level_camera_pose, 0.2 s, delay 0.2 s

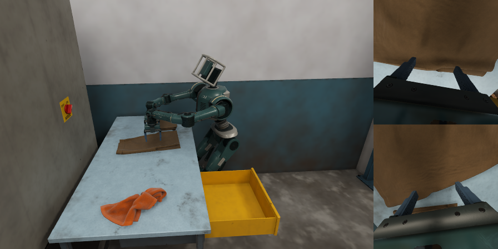R -291 811 1732, 0 100 1, -98 0 -19, 93. L -260 811 1552, 0 100 0, 99 0 15, 95. Base. Camera 1686, 0 41 91, 100 1 0
R427703683500600501402500481093 L435703638500600500599500515095 B500500500

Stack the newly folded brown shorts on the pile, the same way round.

R429704682501600500401501487093 L435704638500600500599500514095
